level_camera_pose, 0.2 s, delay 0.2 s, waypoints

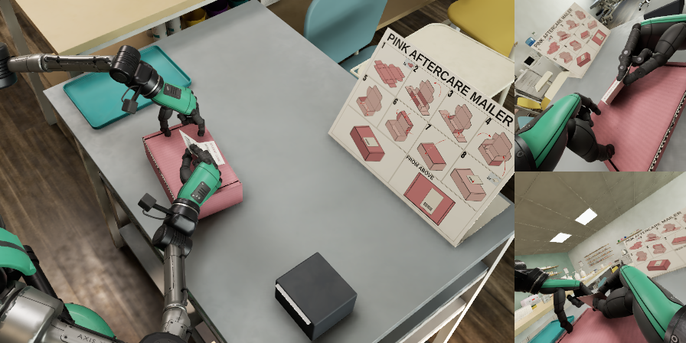R -146 946 826, -27 17 95, 83 -46 32, 0, tips 15 40 124, 17 52 126, 7 45 64, -10 43 57, -22 42 52. L -175 991 923, 1 100 0, -100 1 0, 41, tips 15 -8 124, 15 -85 125, 6 -44 74, -10 -40 66, -21 -39 60. Base. Camera 1895, 0 78 63, 100 0 0
R464737456473517595583454532000t500500500i500500500m500500500r500500500l500500500 L456748481501600500400501500041t500500500i500500500m500500500r500500500l500500500 B500500500

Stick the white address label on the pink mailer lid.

R465735457473517595583454532001t503505498i501495498r500500501 L456748481500600500400500500042i500499500r501500500
